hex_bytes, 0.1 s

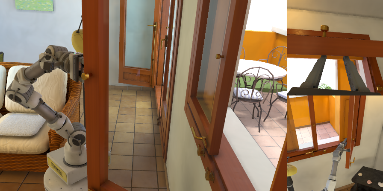R -105 249 710, 72 9 -69, -5 100 7, 44. Camera 1719, 2 38 93, 100 -5 0

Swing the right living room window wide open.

91A84283F82484E80E743
